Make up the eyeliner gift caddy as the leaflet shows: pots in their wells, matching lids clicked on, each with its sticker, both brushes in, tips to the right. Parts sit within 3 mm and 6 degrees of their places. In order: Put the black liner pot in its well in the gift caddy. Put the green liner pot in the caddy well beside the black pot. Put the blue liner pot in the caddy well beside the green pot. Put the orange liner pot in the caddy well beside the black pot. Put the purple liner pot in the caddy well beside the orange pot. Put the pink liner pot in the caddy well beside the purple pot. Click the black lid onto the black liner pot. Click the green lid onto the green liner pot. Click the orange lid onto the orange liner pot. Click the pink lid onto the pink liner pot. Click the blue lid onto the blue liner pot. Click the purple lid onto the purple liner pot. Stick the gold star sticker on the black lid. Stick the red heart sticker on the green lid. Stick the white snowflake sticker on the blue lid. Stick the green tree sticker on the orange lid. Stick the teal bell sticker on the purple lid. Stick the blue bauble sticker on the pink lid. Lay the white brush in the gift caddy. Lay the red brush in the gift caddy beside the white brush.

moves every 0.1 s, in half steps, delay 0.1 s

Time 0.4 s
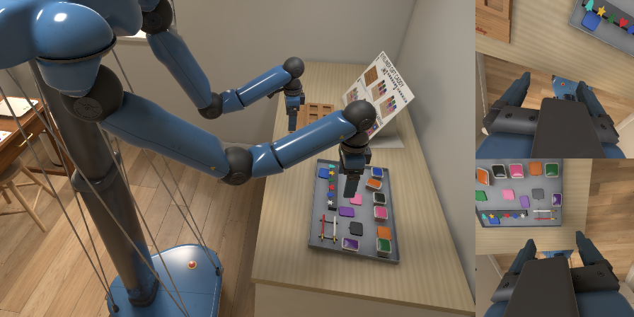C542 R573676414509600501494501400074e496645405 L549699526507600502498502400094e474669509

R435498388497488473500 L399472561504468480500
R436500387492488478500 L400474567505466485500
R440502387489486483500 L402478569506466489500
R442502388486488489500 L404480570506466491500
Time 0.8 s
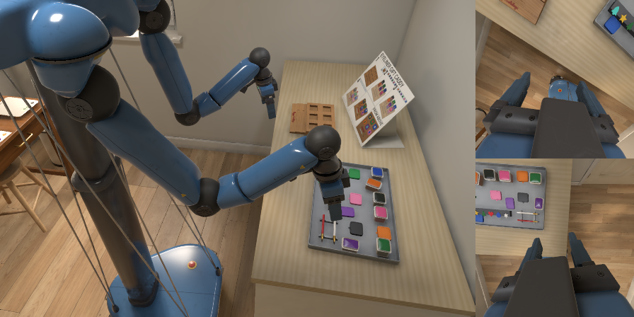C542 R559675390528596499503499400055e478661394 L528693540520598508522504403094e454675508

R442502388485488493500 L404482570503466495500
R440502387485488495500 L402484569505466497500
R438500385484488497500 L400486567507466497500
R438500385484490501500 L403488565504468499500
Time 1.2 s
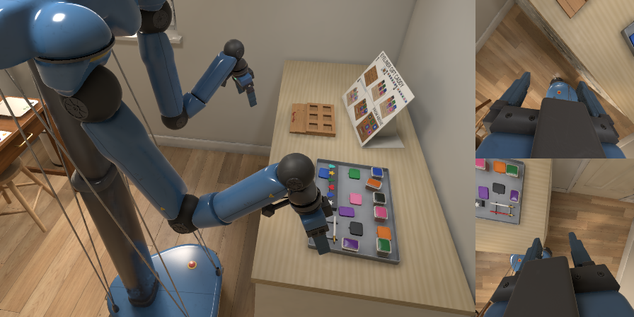C542 R545675366534594493512488402055e465668387 L507689555522596517546505411094e442676505

R438500387483490505500 L415492556504472501500
R440500387483490505500 L431498547504478503500
R442500386482490507500 L452500535504486503500
R442500386484490509500 L471500523
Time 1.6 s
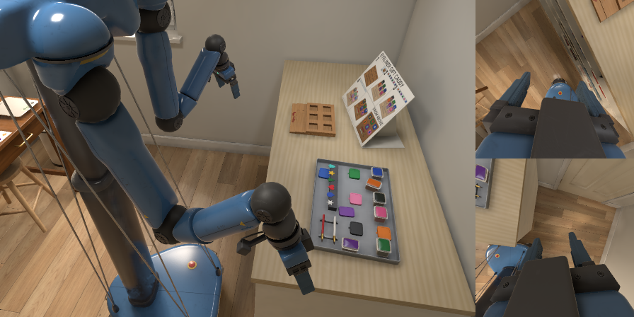C542 R531675342533593484521477405055e457670380 L489688566518596522562506422094e438676501

R440500385485490511500 L485500511
R440500385487488512500 L495500505502500502500
R438500385489488512500
R438500385491490514500 L500500500500500502500
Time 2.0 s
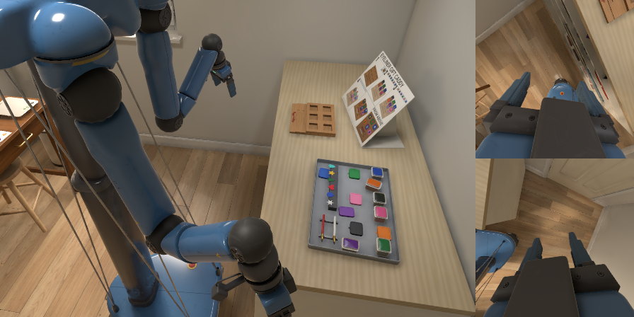C542 R518675318528594478531470410055e455670373 L487688569517596524563508423094e438676501

R440500385493490515500
R440500385495488515500
R438498385498488518500
R438498385500488518500
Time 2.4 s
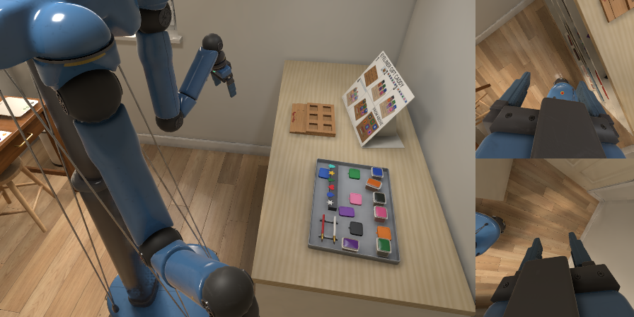C542 R504675293519595477542470414055e454666361 L487688569517596523563508423094e438676501

R441510390510490519500
R446530399522494521500
R457546422528496520500
R475558452525498517500
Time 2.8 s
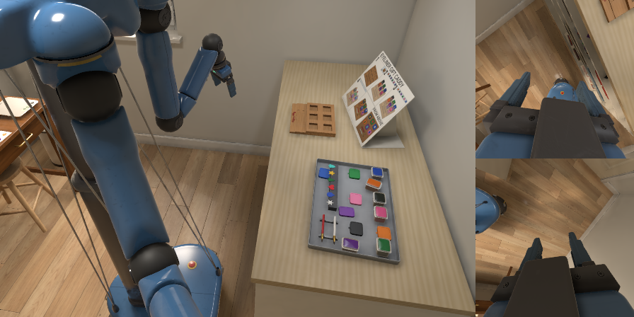C542 R492680271506599489551488415055e455656344 L487688569517596523563508423094e438676501

R490554478516500512500
R497538493
R498518500
hold
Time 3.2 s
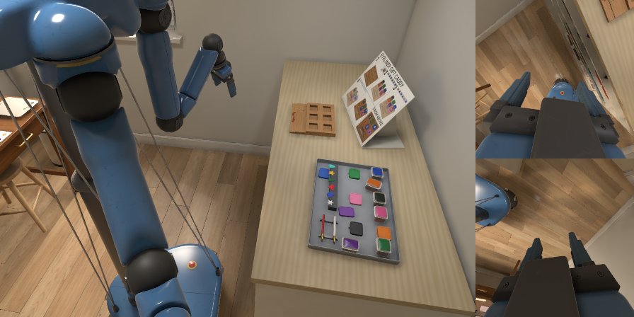C542 R490690266500600500552500415055e456649336 L487688568517596523563508423094e438676501

R500500500
hold
hold
hold
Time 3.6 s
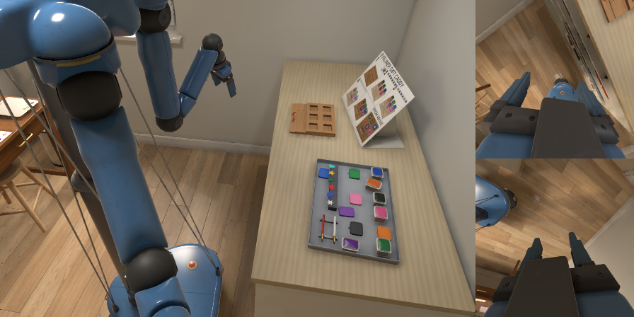C542 R490690266500600500552500414055e456650337 L487688569517596523563508423094e438676501

B501501502
B503508511
L500500502 B507520526
R502496509500500500500 B512533542
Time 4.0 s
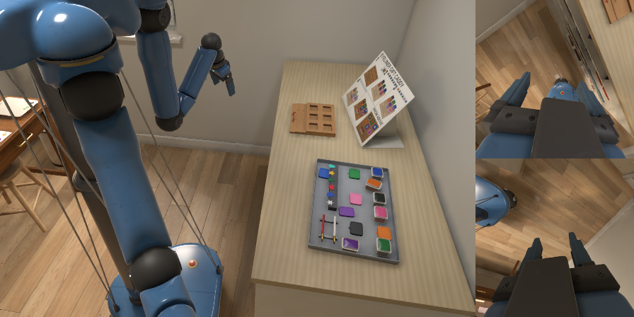C542 R495691269500600500554500416055e458650338 L484687571516596524565508424094e438676503

B516543554
B517550562
B518552565
B517549563
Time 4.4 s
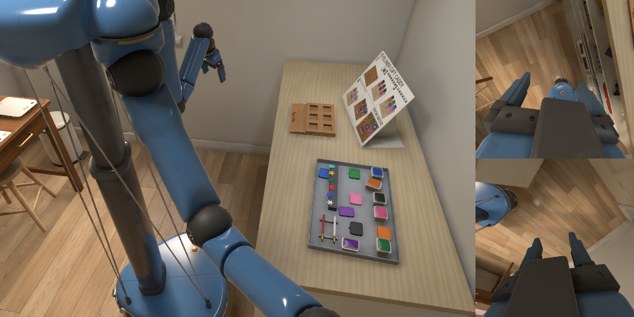C542 R533691306500600500567500426055e482650364 L472688602511596526577508436094e437676523

B514543555
R492502488 B511533543
B507520527
B504508513
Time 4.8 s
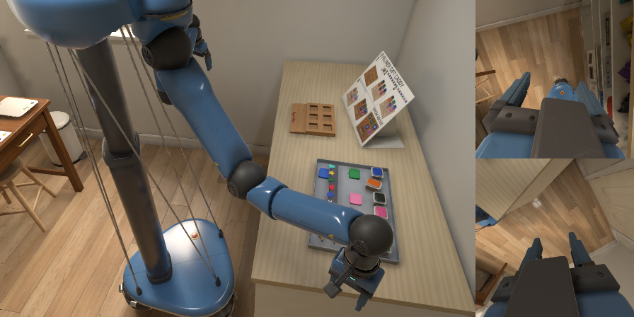C542 R560689344500600499578500437055e503650395 L454689627508596527585508448094e432676545

B505505509
B511509517
B518515529
B524521539
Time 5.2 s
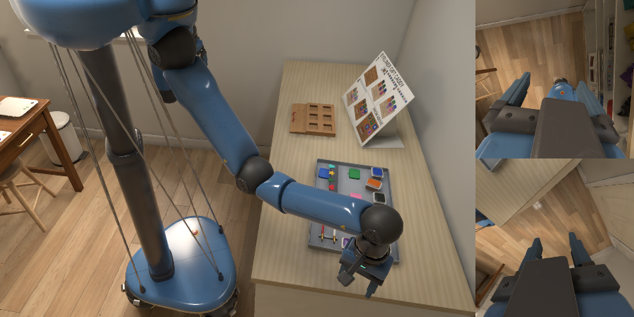C542 R569691351500600501581500441055e509650403 L450687629507596529588508453094e431676549

B529527548
B533532554
B534533558
B534533559
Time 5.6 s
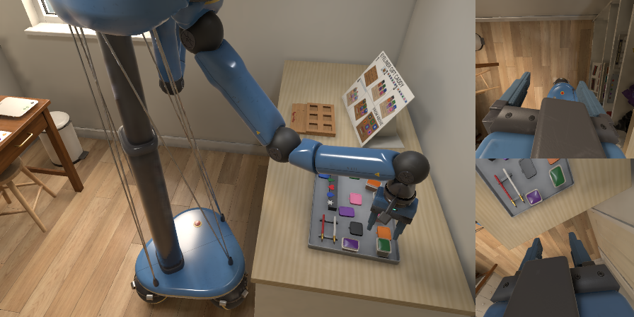C542 R598690393500600500589500454055e529650430 L438688650502596528594508466094e431676564

B533531558
B531529553
B527526547
B523521539
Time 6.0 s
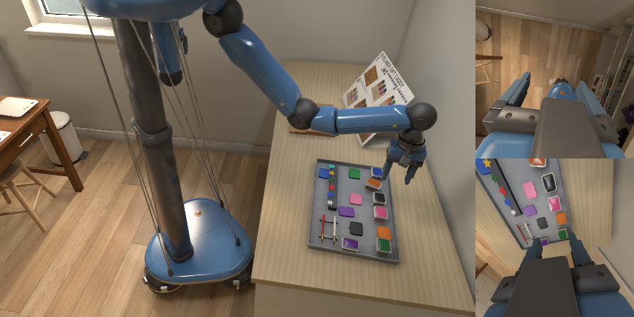C542 R622690440500600500595500469055e548650466 L421688666497596528598508483094e429676581

B517515530
B510509518
hold
hold
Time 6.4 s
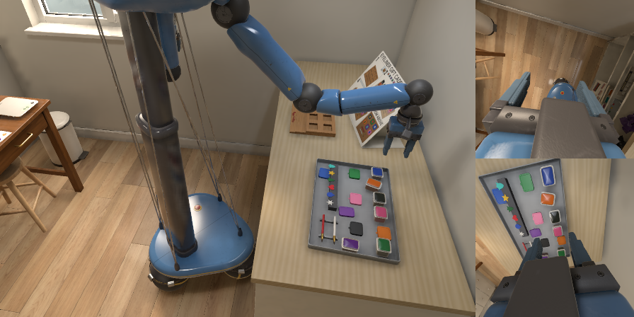C542 R629690464500600499597500477055e556650487 L412689673495596528599508490094e426676590

hold
hold
hold
hold
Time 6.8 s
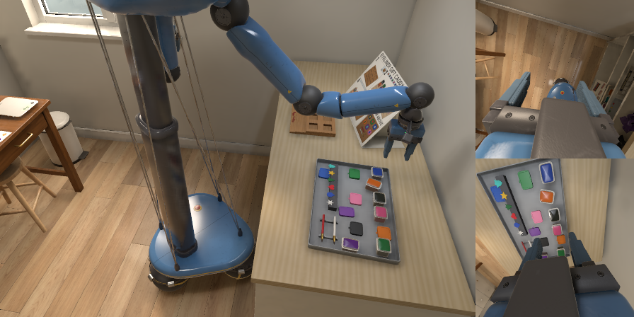C542 R629690461500600500597500477055e555650487 L412687671495596528599508490094e426676590

hold
hold
hold
hold
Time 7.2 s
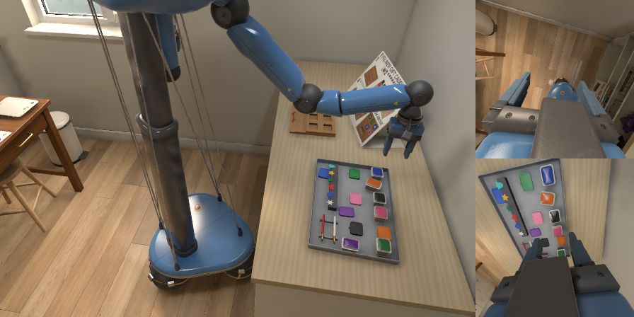C542 R629690462500600500597500477055e556650487 L412688672495596528599508490094e426676590

R500502500 L500500498
R500508502e500510500 L500510502e500510500
R500522502e500522500 L499524504e500524502
R500534502e500536500 L500536502e500536500
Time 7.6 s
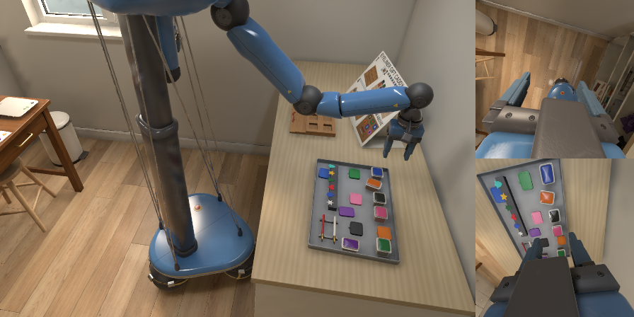C542 R629692462500600500597500477055e555651487 L412690672495596528599508490094e426677590

R500544500e500542500 L500544500e501540496
R500552498e498542502 L500550498e502542492
R500546498e500542500 L500546498e501540496
R500542500e500542500 L500544500e500542498
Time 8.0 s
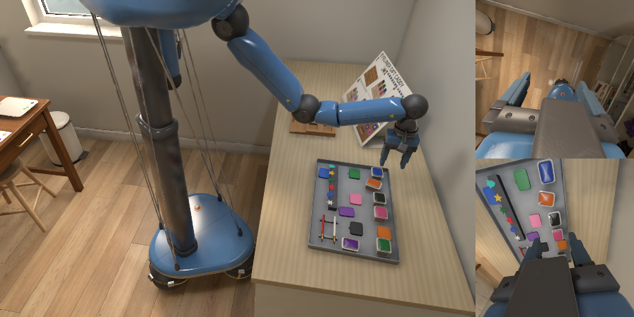C542 R629701462500600500597500477055e555659487 L412698672495596528599508490094e426685589

R500540500e500542500 L500542500e500542500
R500540502e500542500 L500540500e500542500
R500540500e500542500 L500540500e500542500
R500540500e500542500 L500542500e500542500
